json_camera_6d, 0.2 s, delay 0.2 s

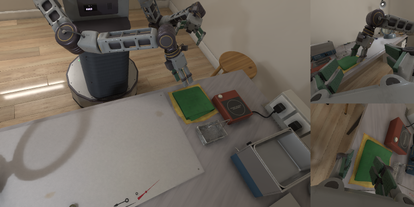R 135 -117 864, 40 62 67, 46 50 -73, 55. L 164 -333 904, -31 80 -51, -91 -40 -7, 112. Camera 691, 15 -55 -82
{"right": {"position": [0.135, -0.117, 0.864], "rotation": [0.792, -0.603, 0.094, 0.464, 0.496, -0.734], "gripper": 0.055}, "left": {"position": [0.164, -0.333, 0.904], "rotation": [0.262, -0.439, -0.860, -0.914, -0.400, -0.074], "gripper": 0.112}}

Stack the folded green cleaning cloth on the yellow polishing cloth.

{"right": {"position": [0.091, -0.160, 0.825], "rotation": [0.755, -0.635, 0.162, 0.447, 0.318, -0.836], "gripper": 0.078}, "left": {"position": [0.164, -0.333, 0.904], "rotation": [0.260, -0.439, -0.860, -0.914, -0.399, -0.073], "gripper": 0.112}}
